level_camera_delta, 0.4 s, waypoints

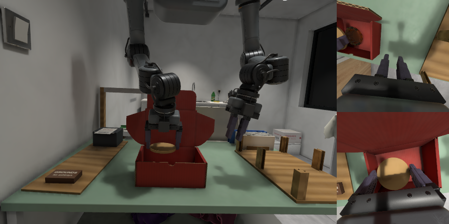R -11 185 581, -1 94 34, 100 0 3, 88. L 227 142 574, -21 98 3, 98 21 0, 24. Base. Camera 1100, 1 12 99, 100 -4 0

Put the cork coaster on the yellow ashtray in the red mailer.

R500556503500500500497 L500500500 B500500500
